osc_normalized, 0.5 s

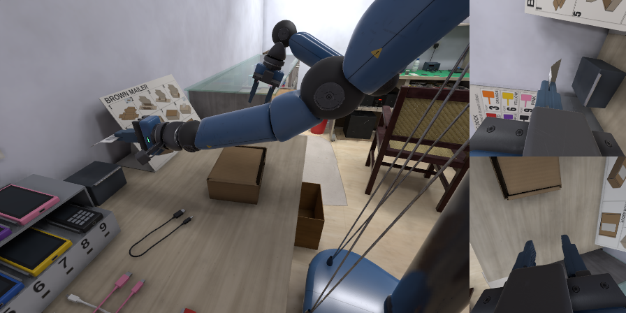R 523 -158 1033, 33 8 -94, 93 16 34, 45. L 805 205 1021, 99 8 -9, -9 -1 -100, 0. Base. Camera 302 595 1266, 34 -79 -51, -93 -37 -3

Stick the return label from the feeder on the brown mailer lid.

[0.001, 0.000, 0.000, 0.000, 0.000, 0.000, 0.04, -0.003, -0.002, 0.003, 0.000, 0.000, 0.000, 1.00, -0.101, -0.081, 0.000]
